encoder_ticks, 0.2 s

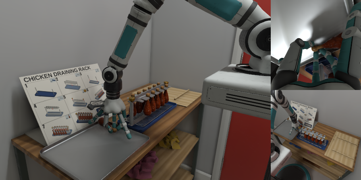R joints -21 52 102 0 26 107, 542 186 804, 0 -1 -100, 7 -100 1, 24, tips 0 -21 146, 111 -36 131, 12 16 147, -11 16 146, -110 -35 132. Torso joints 745. Base. Camera 0 747 1234, 57 -76 -30, -79 -61 2
1808,2634,3210,2042,2348,3268,24,0,-21,146,111,-36,131,12,16,147,-11,16,146,-110,-35,132,745,0,0,2048

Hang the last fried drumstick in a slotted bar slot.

1810,2640,3208,2044,2344,3265,24,0,-21,146,113,-37,129,12,16,147,-11,16,146,-114,-36,128,745,0,0,2048
